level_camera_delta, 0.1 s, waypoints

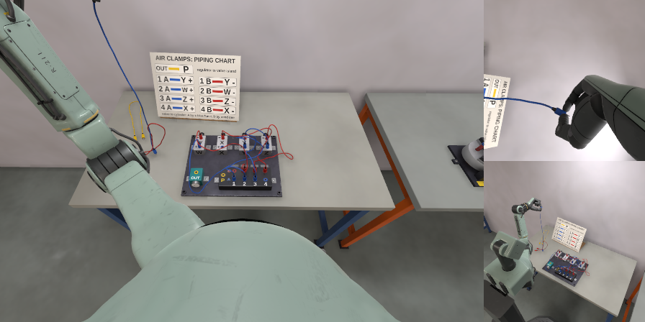R -329 184 601, 57 46 68, -64 -26 72, 1, tips 23 41 129, 24 68 131, 8 54 76, -13 51 67. Base. Head 0 56. Camera 811, 0 83 56, 100 0 0

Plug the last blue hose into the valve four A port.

R501480498500500501499t500505498i501493496m500500500r500499501 B500500500 E499500
